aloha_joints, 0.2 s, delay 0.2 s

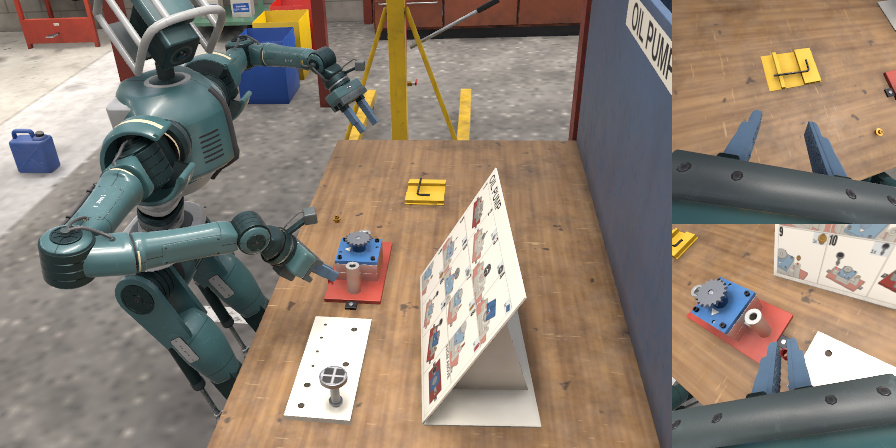R joints 110 93 -120 128 -92 37 -8, 419 -288 974, 54 46 -71, 65 -76 0, 9. L joints 107 99 -105 129 -95 53 6, 413 346 1019, 59 -28 -76, -43 -90 -1, 51. Torso joints 399. Base. Camera 679 -1374 1743, -18 84 -51, 98 17 -8
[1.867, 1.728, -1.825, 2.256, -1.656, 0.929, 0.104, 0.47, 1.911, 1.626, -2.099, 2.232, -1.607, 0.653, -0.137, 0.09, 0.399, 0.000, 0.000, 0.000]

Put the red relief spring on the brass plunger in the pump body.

[1.867, 1.729, -1.824, 2.257, -1.655, 0.929, 0.104, 0.47, 1.893, 1.469, -2.061, 2.245, -1.544, 0.639, -0.157, 0.00, 0.399, 0.000, 0.000, 0.000]
